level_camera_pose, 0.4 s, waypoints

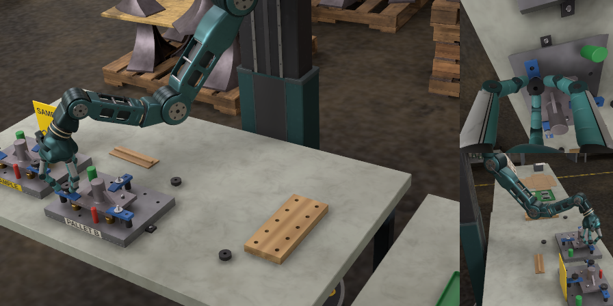R -516 991 1519, 0 100 0, 97 0 24, 30, tips 0 -24 152, 20 12 152, -20 12 152. Base. Camera 1080, -4 52 85, 100 8 0
R371748630500600500597500524030t500500500i500500500m500500500 B500500500

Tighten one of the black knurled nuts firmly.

R371748630500600500597500476014t500502499i496498500m504498499
